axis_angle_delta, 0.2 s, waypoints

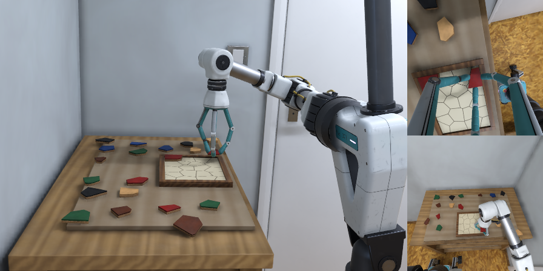R 341 -459 59, -1 0 -100, -73 68 0, 30, tips 0 -20 199, 19 11 199, -18 12 199. Base. Camera 546 936 476, -12 -96 -25, -99 11 4

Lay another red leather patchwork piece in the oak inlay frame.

position: 0.0 0.0 -0.5; rotation: 0.88 -0.45 -0.17 0.4; gripper: 1.5; thumb: 0.0 0.4 -0.1; index: -0.5 -0.5 -0.2; middle: 0.5 -0.3 -0.1
base: 0.0 0.0 0.0
